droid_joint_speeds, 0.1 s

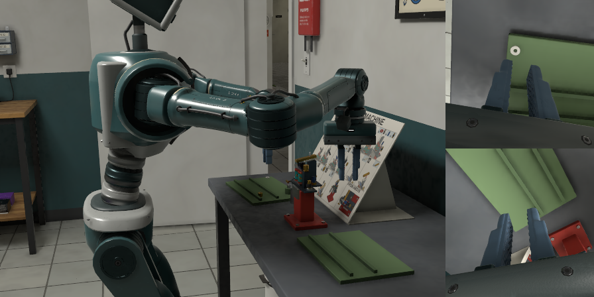R joints 84 56 -77 100 -93 99 -28, 469 -287 1039, 0 -1 -100, -95 32 0, 18. L joints 74 65 -85 99 -98 81 -143, 449 350 926, 1 -1 -100, 5 -100 1, 18. Torso joints 444. Base. Camera -25 -1442 1379, 17 96 -22, 98 -18 -3

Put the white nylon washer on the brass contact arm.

[0.00, 0.00, 0.00, 0.01, 0.00, 0.00, 0.01, 0.83, -0.06, 0.01, -0.02, -0.04, -0.03, -0.09, -0.04, 0.83, 0.000, 0.000, 0.000, 0.00]
